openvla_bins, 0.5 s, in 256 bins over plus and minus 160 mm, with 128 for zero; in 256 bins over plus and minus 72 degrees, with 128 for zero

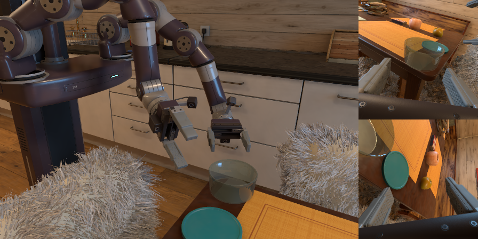R 13 70 628, 43 68 -59, 19 -71 -68, 94. L 153 79 814, 0 50 -87, -100 -1 0, 94. Camera 1197, 0 -93 -37

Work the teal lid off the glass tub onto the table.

done
